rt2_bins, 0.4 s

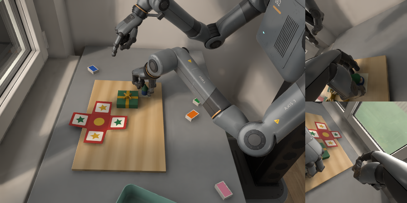R 614 -155 136, -1 1 -100, 90 44 0, 0, tips 35 78 94, 30 110 121, 6 40 65, -13 37 60. L 541 -31 34, 0 0 -100, -56 83 0, 40, tips 17 -19 124, 26 -75 124, 6 -75 124, -13 -40 67. Base. Camera 570 688 653, -6 -72 -69, -100 3 6

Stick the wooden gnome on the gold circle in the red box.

0 128 128 128 128 128 128 255 128 128 128 128 128 128 128 128 128 128 128 128 128 128 128 128 128 128 206 128 119 128 127 137 128 128 137 128 128 128 128 128 128 128
